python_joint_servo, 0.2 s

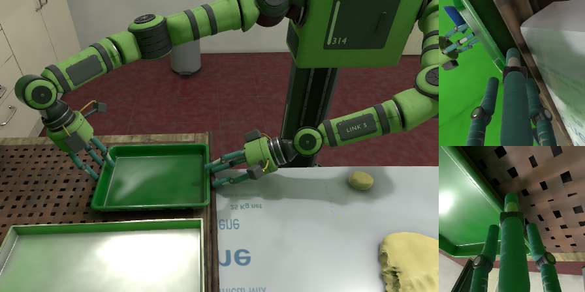R joints 39 77 -36 37 95 -98 -44, 320 -638 34, 0 34 -94, 0 -94 -34, 43. L joints 73 -16 -114 71 40 -3 -49, 353 -359 33, -1 -91 -42, 0 42 -91, 39. Torso joints 627. Camera 903 -370 611, -75 3 -67, 4 100 0
right.servo_j([0.681, 1.335, -0.624, 0.644, 1.653, -1.714, -0.769])
right.gripper.move(0.043)
left.servo_j([1.278, -0.283, -1.987, 1.237, 0.704, -0.051, -0.857])
left.gripper.move(0.039)
torso.move(0.627)

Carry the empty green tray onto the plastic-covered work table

right.servo_j([0.623, 1.337, -0.618, 0.671, 1.689, -1.677, -0.763])
right.gripper.move(0.033)
left.servo_j([1.261, -0.325, -2.002, 1.172, 0.707, -0.037, -0.852])
